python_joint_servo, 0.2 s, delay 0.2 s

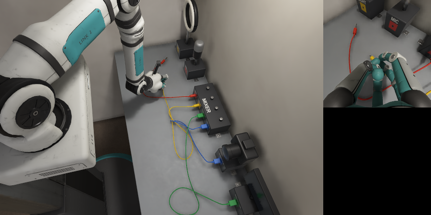R joints -47 78 108 4 -53 144, 443 384 64, 55 49 -67, -1 -80 -60, 15, tips 0 17 123, 18 -5 147, 5 6 146, 13 -17 91, 5 -7 141. Torso joints 956. Base. Camera 291 -268 936, 11 49 -87, 97 -23 0
arm.servo_j([-0.815, 1.356, 1.880, 0.077, -0.932, 2.518])
arm.gripper.move(0.015)
arm.move_thumb(0.000, 0.017, 0.123)
arm.move_index(0.018, -0.005, 0.147)
arm.move_middle(0.005, 0.006, 0.146)
arm.move_ring(0.013, -0.017, 0.091)
arm.move_little(0.005, -0.007, 0.141)
torso.move(0.956)
base.move(0.000, 0.000, 0.000)

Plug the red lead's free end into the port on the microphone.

arm.servo_j([-0.819, 1.357, 1.877, 0.083, -0.930, 2.517])
arm.move_thumb(0.000, 0.019, 0.121)
arm.move_index(0.017, -0.005, 0.147)
arm.move_middle(0.004, 0.005, 0.146)
arm.move_ring(0.013, -0.017, 0.093)
arm.move_little(0.008, -0.005, 0.139)
base.move(-0.003, 0.035, 0.000)
